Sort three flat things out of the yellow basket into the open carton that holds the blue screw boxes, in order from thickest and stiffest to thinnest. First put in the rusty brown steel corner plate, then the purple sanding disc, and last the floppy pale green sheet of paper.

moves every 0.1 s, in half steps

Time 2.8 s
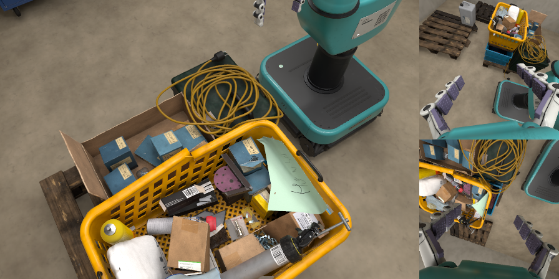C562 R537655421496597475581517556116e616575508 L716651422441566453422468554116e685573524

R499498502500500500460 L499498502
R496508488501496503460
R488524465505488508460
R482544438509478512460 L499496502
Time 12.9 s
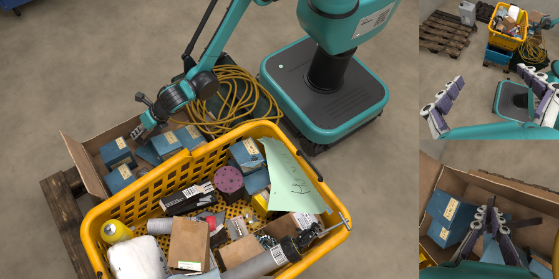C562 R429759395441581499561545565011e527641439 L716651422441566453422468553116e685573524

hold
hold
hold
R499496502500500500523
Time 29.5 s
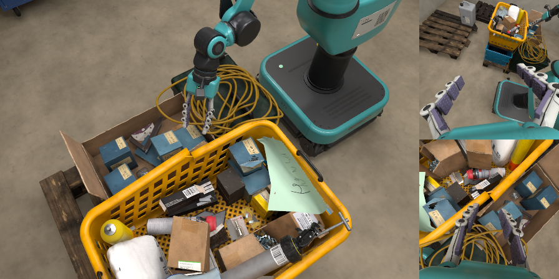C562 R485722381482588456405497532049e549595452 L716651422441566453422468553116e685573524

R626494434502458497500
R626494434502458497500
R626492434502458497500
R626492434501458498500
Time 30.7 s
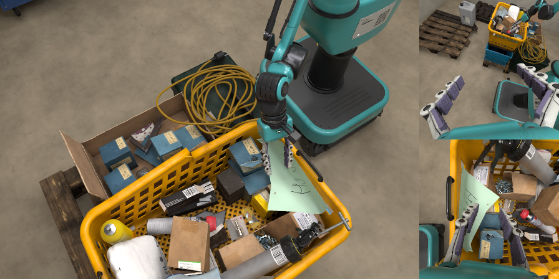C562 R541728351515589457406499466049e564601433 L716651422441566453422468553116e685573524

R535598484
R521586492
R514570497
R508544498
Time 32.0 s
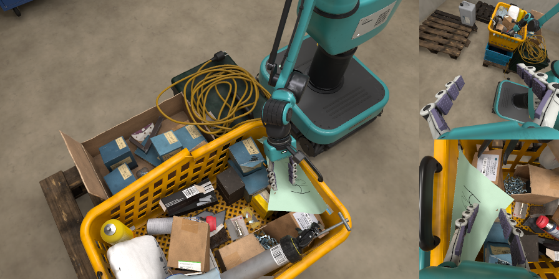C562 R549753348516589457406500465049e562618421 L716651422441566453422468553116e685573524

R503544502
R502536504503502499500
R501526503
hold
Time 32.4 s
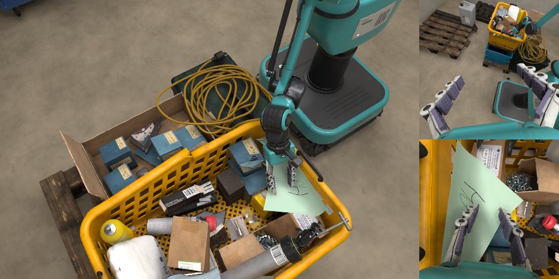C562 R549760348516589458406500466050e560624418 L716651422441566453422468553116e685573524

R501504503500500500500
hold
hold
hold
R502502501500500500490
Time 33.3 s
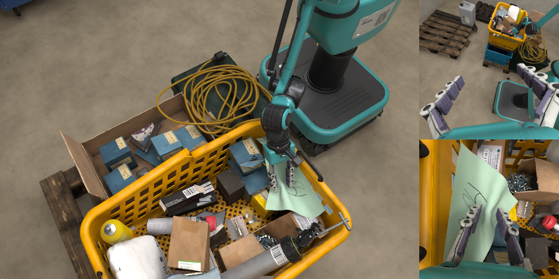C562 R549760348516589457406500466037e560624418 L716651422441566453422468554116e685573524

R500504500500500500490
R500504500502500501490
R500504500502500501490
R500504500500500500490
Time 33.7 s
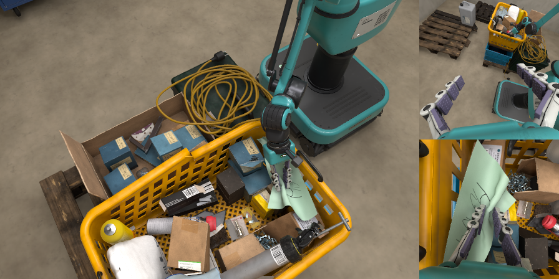C562 R549760348515589457406500465019e560624418 L716651422441566453422468553116e685573524

R500504500500500500490
R500502500500500500494
R500502500500500500495
hold
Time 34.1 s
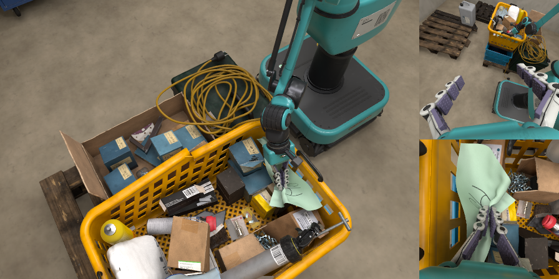C562 R549760348515589457406500466003e560624418 L716651422441566453422468553116e685573524

hold
hold
hold
hold
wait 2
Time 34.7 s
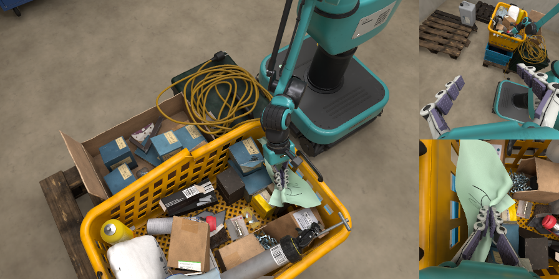C562 R549760348515589457406500466002e560624418 L716651422441566453422468553116e685573524

hold
hold
hold
hold
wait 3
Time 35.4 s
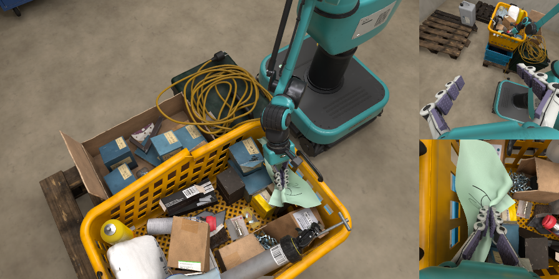C562 R549760348515589457406500466002e560624418 L716651422441566453422468553116e685573524

hold
hold
hold
hold
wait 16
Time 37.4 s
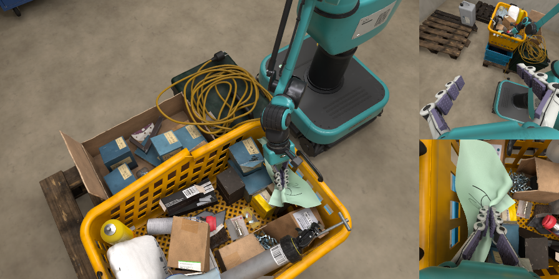C562 R549760348515589457406500466002e560624418 L716651422441566453422468553116e685573524

hold
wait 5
R498482499
R493462496
R488438493
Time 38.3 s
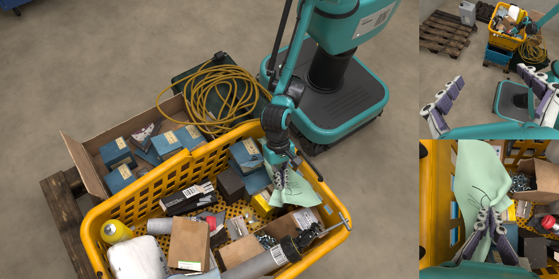C562 R548758348515589457406500466002e561622418 L716651422441566453422468553116e685573524

R485418491
R481402489
R479390485
R478376482498500499500
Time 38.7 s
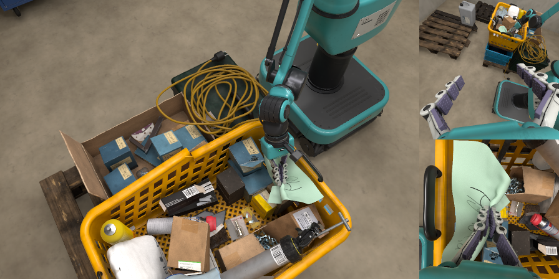C562 R545745347515589458406500466002e562612424 L716651422441566453422468554116e685573524

R475364480
R468358488
R458356489
R441366501496504500500
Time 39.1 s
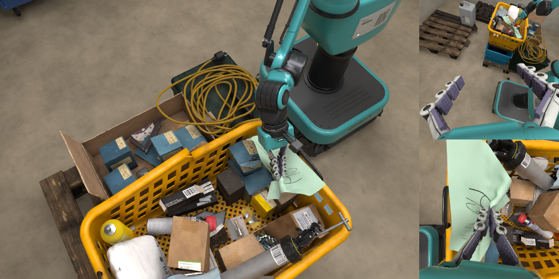C562 R540723344516589458406501465002e566599434 L716651422441566453422468553116e685573524

R423378512493510500500
R405396526486524503500
R389414536481536505500
R376436547478544505500
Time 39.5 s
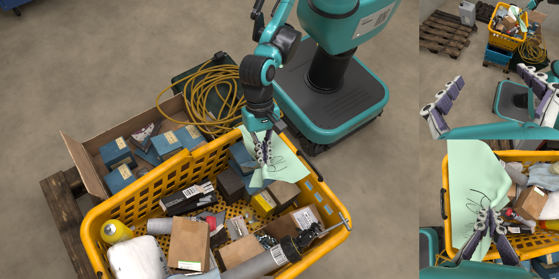C562 R526706346511587452403498475002e566590444 L716651422441566453422468554116e685573524

R370454552478544505500
R367468557478544505500
R366476559478542505500
R367478562478542505500
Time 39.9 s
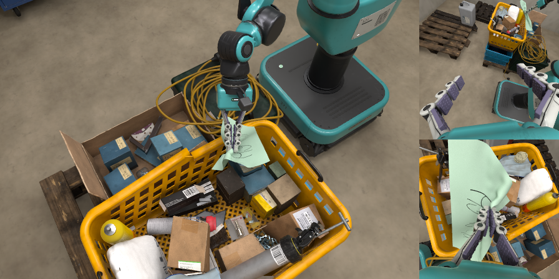C562 R508700354497582442400495497002e562588452 L716651422441566453422468554116e685573524

R367480562480542506500
R367480562480542506500
R367480562480542506500
R367482562479542508500
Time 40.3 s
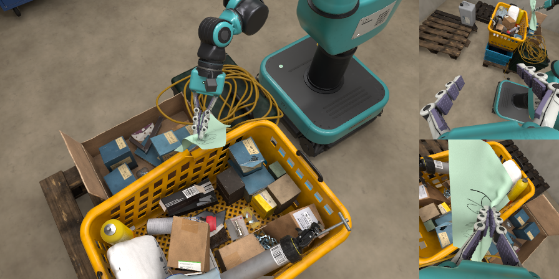C562 R483697364479573435403493524002e557588456 L716651422441566453422468554116e685573524

R367482562479542508500
R367486562479542508500
R367490562479542508500
R366496564478542510500
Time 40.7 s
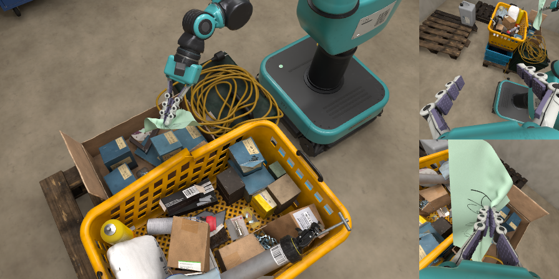C562 R464696373463565434410493543002e550591459 L716651422441566453422468554116e685573524

R366500564478540510500
R368506563479540511500
R371510562479538511500
R379512558479536511500
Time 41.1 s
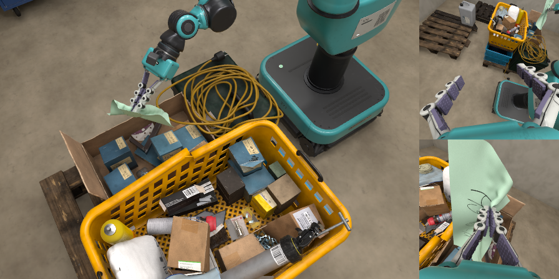C562 R439697384444554437424496565002e542597460 L716651422441566453422468554116e685573524

R388512554482534510500
R407512546486530508500
R425510539487524506500
R452504525492516505500
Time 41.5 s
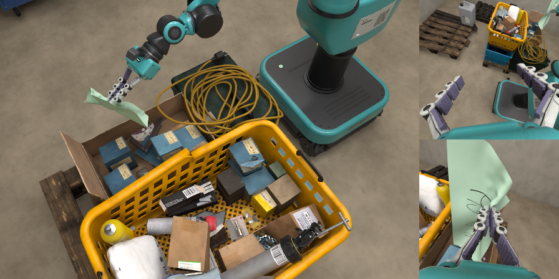C562 R424699391432546443435499576002e534605460 L716651422441566453422468553116e685573524

hold
hold
hold
hold
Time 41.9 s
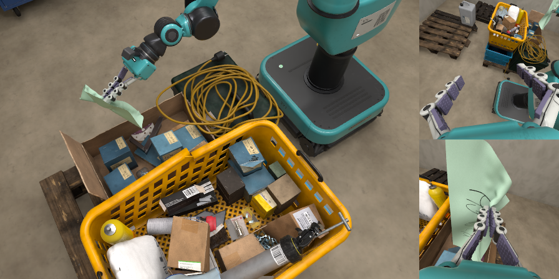C562 R420699393429544445439500579002e533606460 L716651422441566453422468553116e685573524

R501520503502500497500
R503546502505500491500
R507572504507502488500
R509584505508502486500
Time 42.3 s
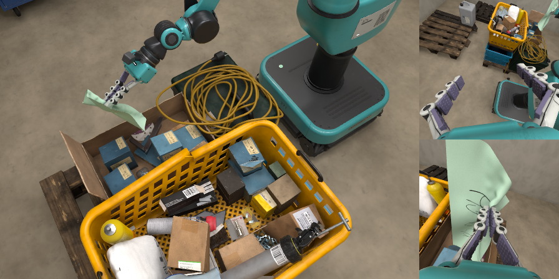C562 R420706393430547446439500580002e531609459 L716651422441566453422468553116e685573524

R514590508
R516592512
R523592516503500495500
R528590519507502492500
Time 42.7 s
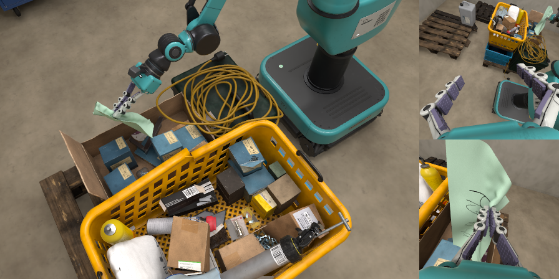C562 R422719394432551448440501580002e527618456 L716651422441566453422468553116e685573524

R538586523511504486500
R546582525515506479500
R552578529518506474500
R553576532520506470500
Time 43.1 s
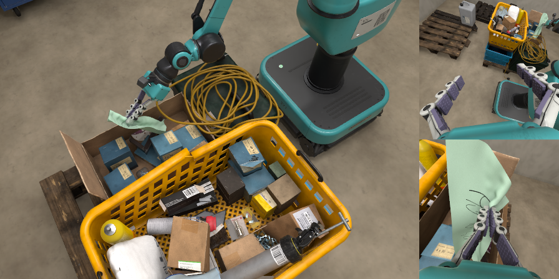C562 R429736398436561454442501581002e525623454 L716651422441566453422468553116e685573524

R553576532520508470500
R551574531519508469500
R546572528517508473500
R539566524516506474500
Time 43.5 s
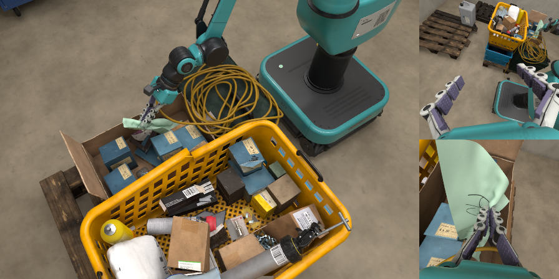C562 R437748402445575463445501584002e524625453 L716651422441566453422468553116e685573524

R531560519515506479500
R524550514513504482500
R515532509
R508514507504502493500
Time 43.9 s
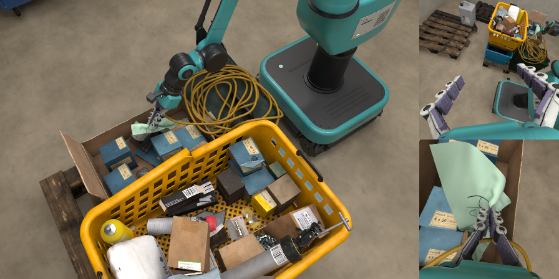C562 R441758405452582470448500585002e523629451 L716651422441566453422468553116e685573524

R502502504
hold
hold
hold
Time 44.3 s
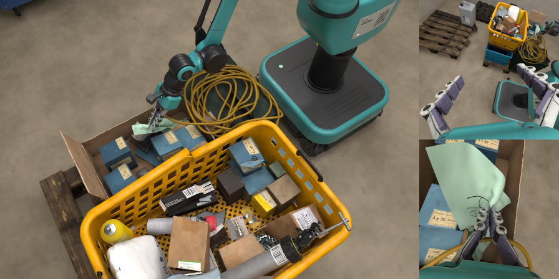C562 R442758405453583471448500585002e523630451 L716651422441566453422468553116e685573524

R502496501500500500540
R502496501500500500540
R502496501500500500540
R500496500500500500535
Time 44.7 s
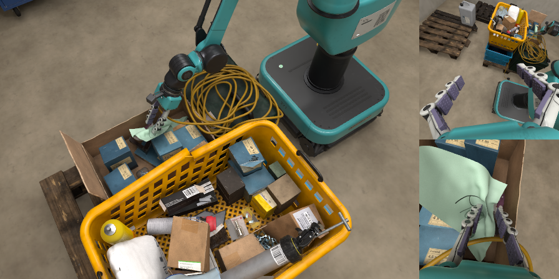C562 R442758405453584471448500585042e523630451 L716651422441566453422468553116e685573524

hold
hold
hold
hold
